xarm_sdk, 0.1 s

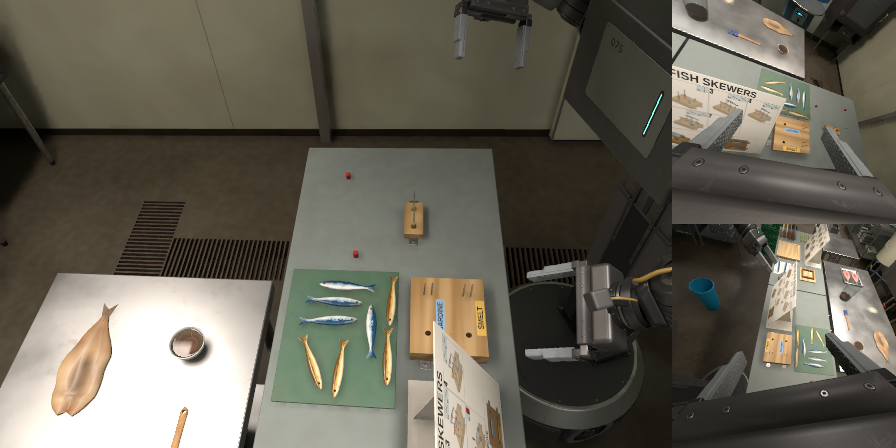R 389 -72 572, 32 69 -64, 93 -12 34, 110. L 488 350 415, 60 -47 -64, -42 -87 25, 110. Base. Camera 828 696 1164, -10 -63 -77, -96 26 -8
right.set_servo_cartesian([388.5, -71.9, 572.2, 152.5, -43.4, 102.5])
right.set_gripper_position(850)
left.set_servo_cartesian([488.3, 350.2, 415.5, 158.9, -46.5, -10.2])
left.set_gripper_position(850)
base.move(0.0, 0.0, 0.0)

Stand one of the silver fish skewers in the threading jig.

right.set_servo_cartesian([388.3, -71.9, 572.5, 152.4, -43.4, 102.5])
left.set_servo_cartesian([488.2, 350.2, 415.9, 159.0, -46.5, -10.2])
base.move(4.7, 0.0, 0.3)
